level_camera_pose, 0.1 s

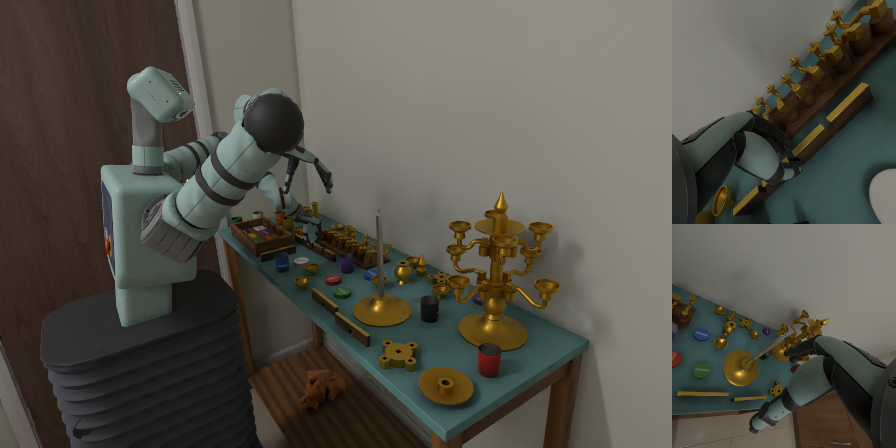R -82 245 944, 1 100 0, 100 -1 -5, 81, tips 13 -10 103, 18 89 104, 3 90 105. L -113 543 1358, 0 100 0, -81 0 -58, 21, tips 13 -22 104, 18 -56 106, 4 -56 105. Base. Camera 580, -2 33 94, 100 6 0
R479561486501600500600499495081t500500500i500500500m500500500 L472636590500600500419500442021t500500500i500500500m500500500 B500500500

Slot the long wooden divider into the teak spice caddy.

R479561486500600500600500495081 L472640590500600500419500442021
